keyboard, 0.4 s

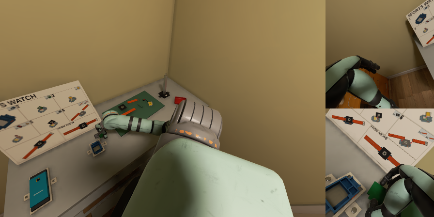R -328 598 319, -14 96 -23, -79 3 62, 21, tips 14 15 91, 14 61 92, 6 37 56. L -513 183 -209, 0 100 0, 92 0 -39, 81, tips 13 10 103, 18 -89 104, 3 -90 105. Base. Head -67 46. Camera 1440, 4 74 68, 100 -6 0

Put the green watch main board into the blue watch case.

R> a15 r44 s21 k17 e6 l1 x4
